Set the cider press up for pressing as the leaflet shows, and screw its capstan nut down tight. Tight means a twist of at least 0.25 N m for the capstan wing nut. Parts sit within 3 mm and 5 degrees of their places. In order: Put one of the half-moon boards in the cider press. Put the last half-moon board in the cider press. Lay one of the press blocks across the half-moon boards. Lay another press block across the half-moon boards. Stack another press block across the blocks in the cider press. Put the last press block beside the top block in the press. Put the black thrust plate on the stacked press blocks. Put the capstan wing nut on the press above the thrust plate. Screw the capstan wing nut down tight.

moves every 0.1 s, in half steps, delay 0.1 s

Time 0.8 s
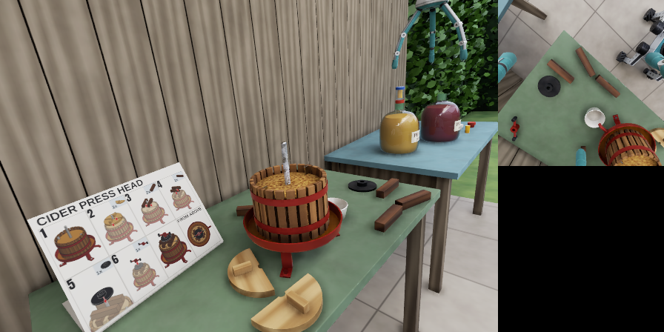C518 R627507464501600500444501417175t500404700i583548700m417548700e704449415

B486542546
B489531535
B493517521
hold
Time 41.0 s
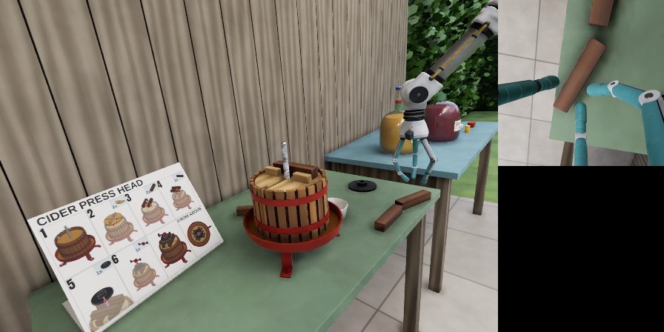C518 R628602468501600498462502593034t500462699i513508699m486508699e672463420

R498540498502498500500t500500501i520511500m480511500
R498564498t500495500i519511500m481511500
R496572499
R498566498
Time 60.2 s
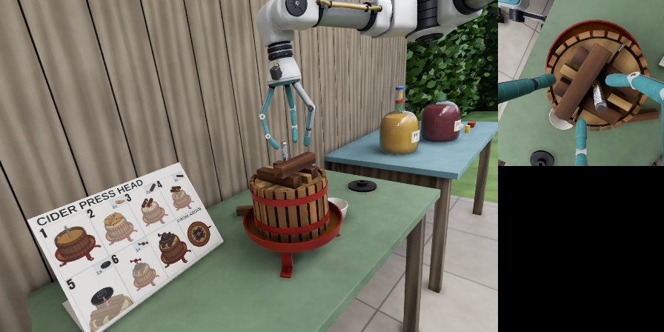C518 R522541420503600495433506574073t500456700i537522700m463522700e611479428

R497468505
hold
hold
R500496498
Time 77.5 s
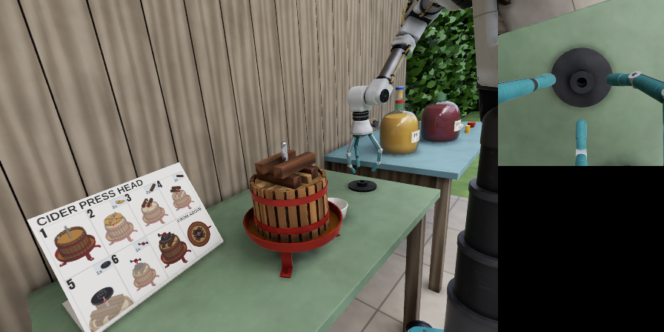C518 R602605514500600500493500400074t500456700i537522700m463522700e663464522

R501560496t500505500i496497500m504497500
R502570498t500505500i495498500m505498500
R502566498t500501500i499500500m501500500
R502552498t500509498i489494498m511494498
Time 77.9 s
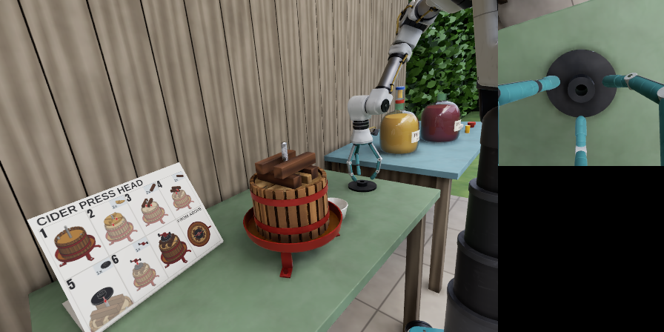C518 R603615514501600500493500400062t500463700i532519700m468518700e659469523

R501530496t500503500i498498500m502499500
Rt500507499i492495499m508495499
Rt500497501i503502501m496502501
hold
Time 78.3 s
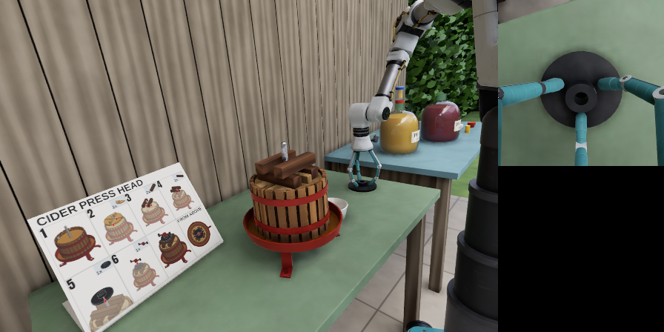C518 R603621514500600500493500400047t500469699i526515699m475515699e655474524

hold
hold
Rt500506500i494497500m505497500
Rt500512500i489494500m510494500
Rt500503500i499499500m501499500
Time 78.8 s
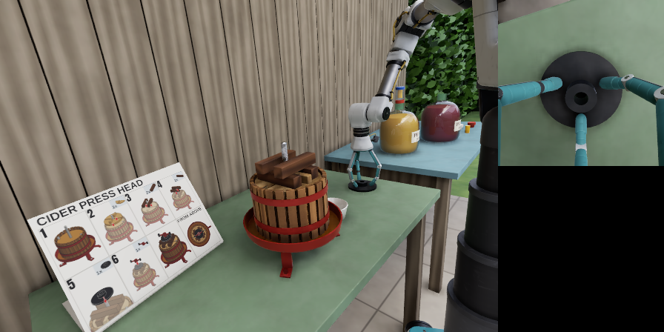C518 R603621514500600500493500400048t500469700i526515700m474515700e656474524

Rt500509498i489493497m511494497
Rt500520494i476486491m524486491
Rt500530489i463479484m537479484
Rt500529489i463479483m537478483
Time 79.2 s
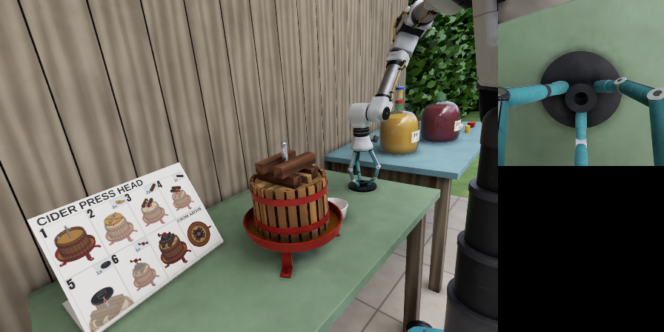C518 R603621514500600500493500400034t500477699i520511699m480512699e655474524

Ri463479483
R502496498
R502494498t500520494i471484489m527483489
R502486498t500518495i473485490m525484491
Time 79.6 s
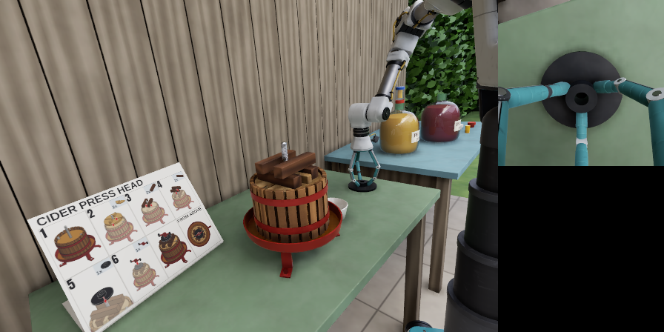C518 R603621514500600500493500400033t500478698i520512699m480512698e656474524

R500474498m525484490
R497450496t500522493i470482488m530482488
R495424493t500525492i468480486m535481485
R480404487t500528490i465478483m538480482
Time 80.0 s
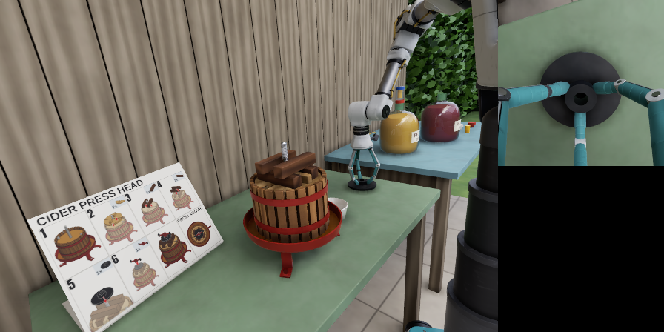C518 R602617514500600500492500400033t500477698i519512699m479511699e658470523

R458388476500498502500t500527490i466479483m537480483
R434384464500494500500i466479484m536480484
R418388452500494500500t500526491
R408398443500492500500m537480483
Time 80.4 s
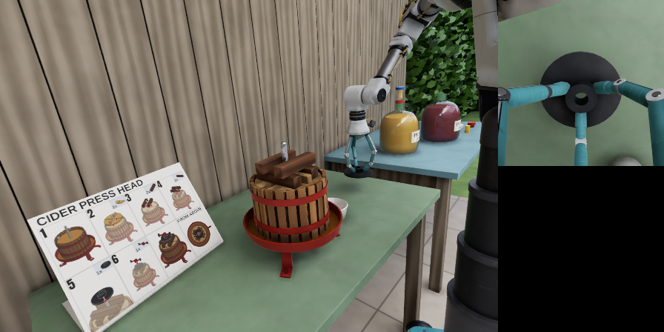C518 R597601511500600500493500400033t500478698i519512699m480511699e662465523

R407404437500492500500i465478483
R406408432500492500500
R409408425500492500500
R415410420500492500500
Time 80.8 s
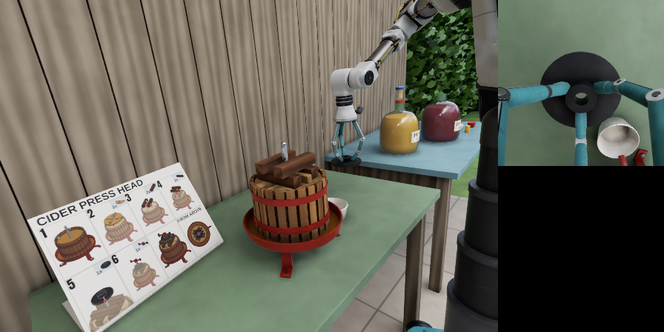C518 R581585501500600500498500400033t500478698i519512699m480512699e657467524

R418408418500492500500e433522512
R420408415500492500500
R422406413
R424406413500494500500
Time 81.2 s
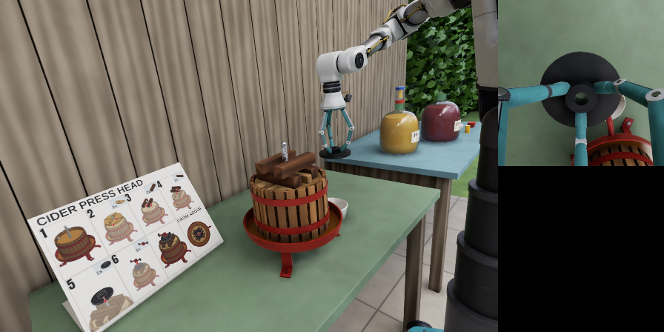C518 R567571487500600500502500400033t500478698i519512699m480512699e645472526

R424406413500494500500
R424406415500492500500
R424406415500492500500i466478483m538481483
R422410413500492500500e382490486
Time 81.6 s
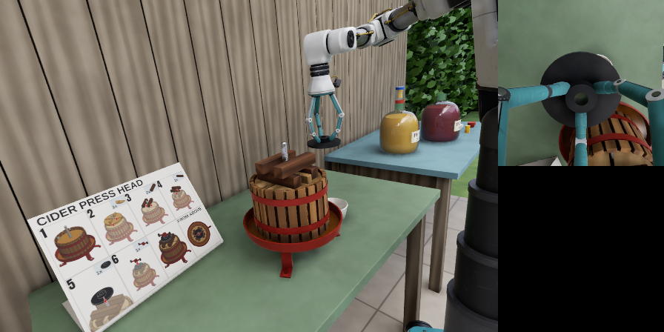C518 R552554471500600500507500400033t500478698i519512699m480512699e622475525

R421412411500492500500
R419420407500492502500
R416428402500492500500
R415442396500492500500
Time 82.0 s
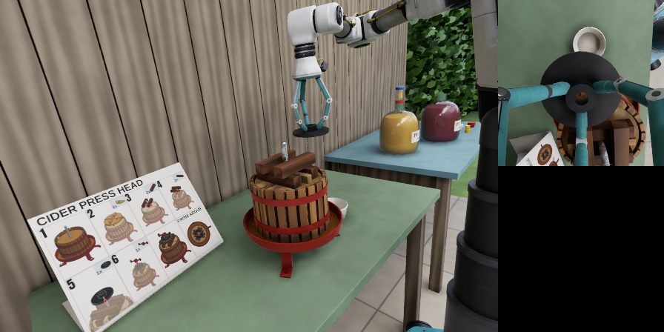C518 R539541456500600500512500401033t500478698i520512699m480512699e599473519

R414454392500490500500
R419470393500490502500
R426484400500490502500
R440496416500492502500
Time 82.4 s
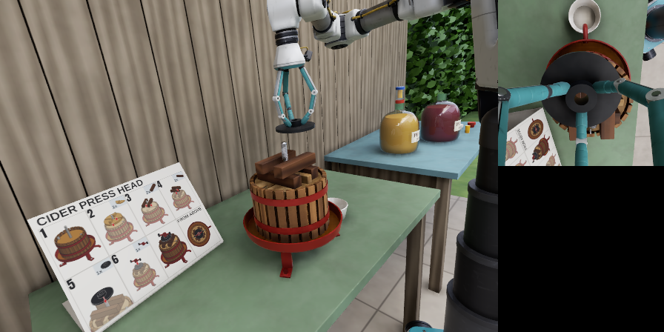C518 R526535440501600501516500401033t500478698i520512699m480512699e582473510

R458510440498494502500e451506461
R476512461498496500500e474506478
R489508481e491504491
Re500502500
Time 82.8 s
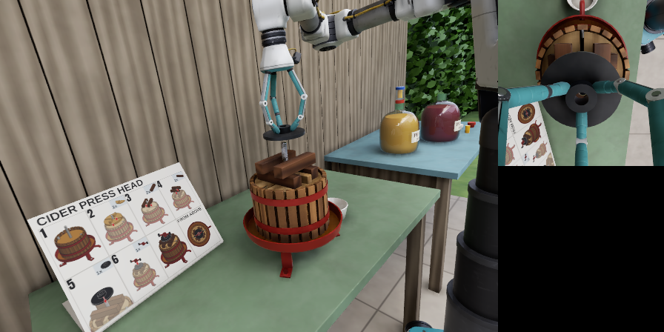C518 R517536428500600500521500402033t500478698i520512699m480512699e570474501

R501496496500498502500
hold
Rt500525492i464479483m537480483
hold
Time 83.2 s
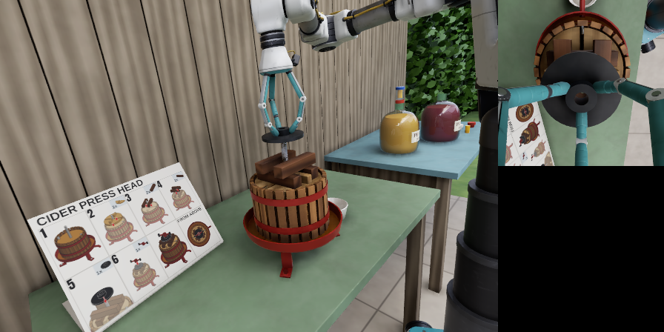C518 R517537427500600500521500402033t500478698i520512699m480512699e570474501

R502496498498500500500
R501498496494500501500
R503502495
R504504497
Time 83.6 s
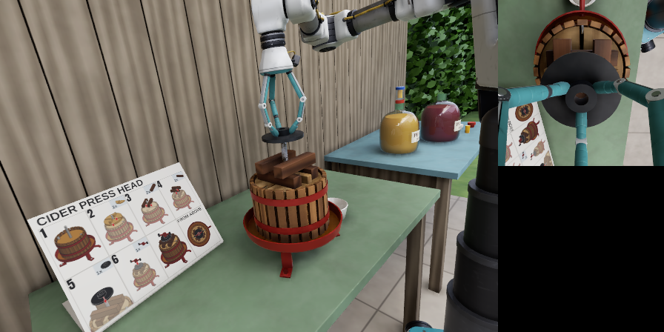C518 R517537427500600499521499402033t500478698i519512699m480512699e571474501

R502508498
R501508496i465479484m536480483
R501508496
R501508496
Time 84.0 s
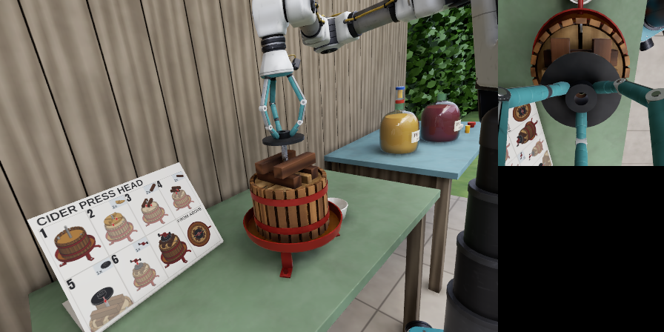C518 R517540427500600497522498402033t500478698i519512699m480512699e572476502

R502508498
R502508498
R502508498
R502508498
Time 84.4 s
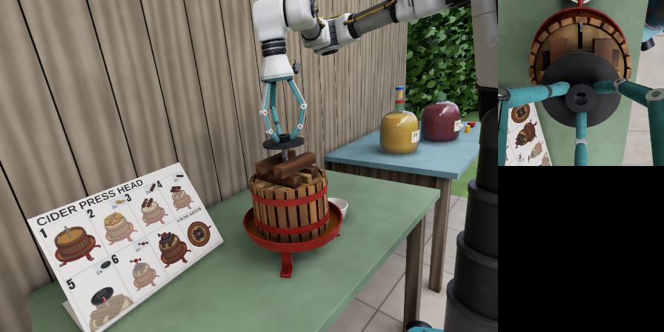C518 R517542427500600497522498402033t500478698i519512699m480512699e572478502

R502508498
R502508498
R504508497
R503508495
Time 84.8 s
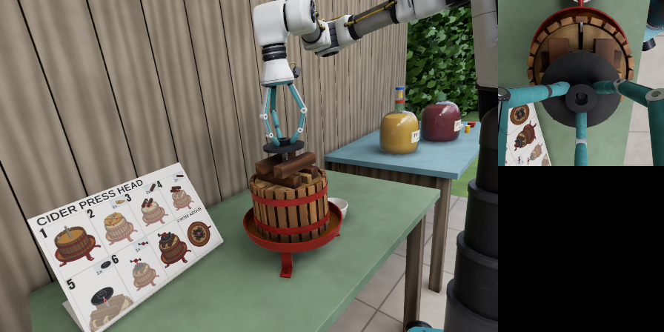C518 R517545427500600497521498402033t500478698i519512699m480512699e572479502

R501508496
R501508496t500524493m537481483
R502510498
R502510498
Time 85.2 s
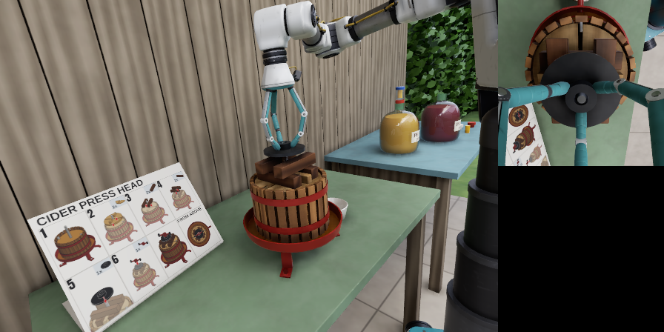C518 R517547427500600497521498402033t500477698i519512699m480512699e572480501

R504508497t500524492i466480484m536482483
R502508498t500523493i467481485m535483484
R502508498
R502508498
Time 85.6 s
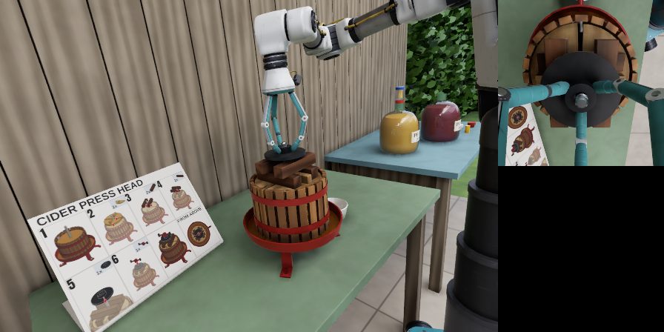C518 R517550427500600497521497402033t500477699i520511699m480512699e573482501

R502506498
hold
hold
Rt500521493i469482486m532483486
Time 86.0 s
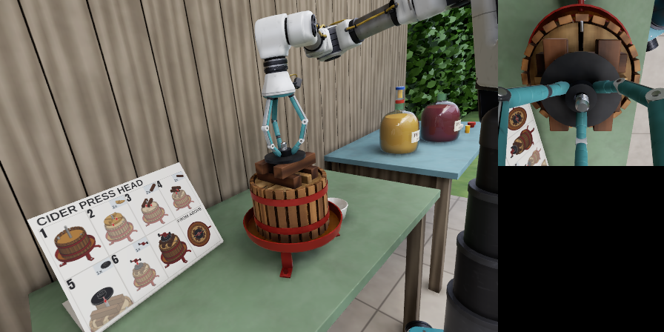C518 R517551427499600498521498402033t500477699i520511699m480512699e573482501

R501502496t500510498i485491495m516492495
Rt500500501i500500501m500500501
Rt500499500i501500500m499501500
Rt500499500i501501500m499501500
Rt500498499i501501499m499501499
Rt500497500i502501500m498501500
R504500497t500490500i508505500m493504500
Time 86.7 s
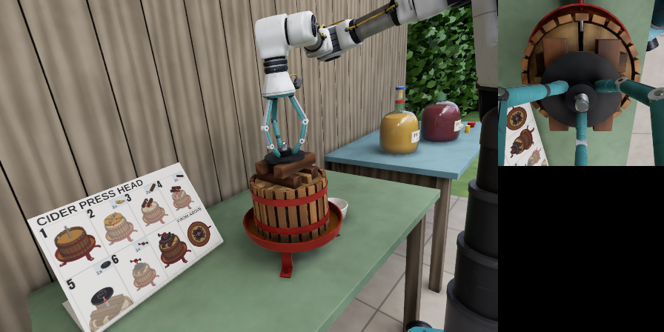C518 R517552427499600497521498402039t500474698i522513699m477514699e573482501

Rt500489501i510506501
Rt500489501i510506500
Rt500493501i506503500m498501500
Ri502501500
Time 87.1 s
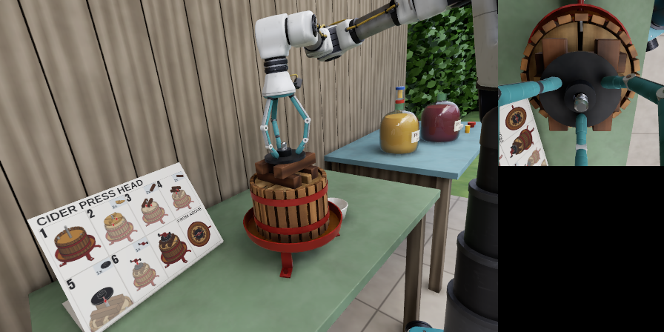C518 R517551427499600498521498402059t500464699i532519699m471517699e573482501

Rt500501500i497498500m503498500
R502488498t500510498i487492498m512492497
R502470498t500519496i477486494m523487493
R500448500500502498500t500521495i475486493m522487493
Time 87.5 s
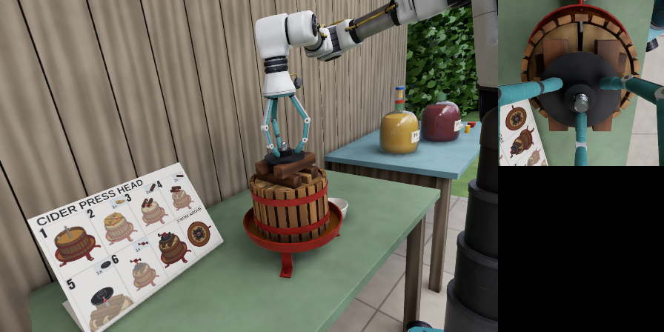C518 R517550427500600497521498402036t500474697i521512697m480512697e573482501

R503434504t500491503i509506503m489506503
R506440523500508500500t500484504i516510505m481510505
R510460551500518500500t500486503i518511504m480511504
R515486587500530500500i505503500m495503500e567484552
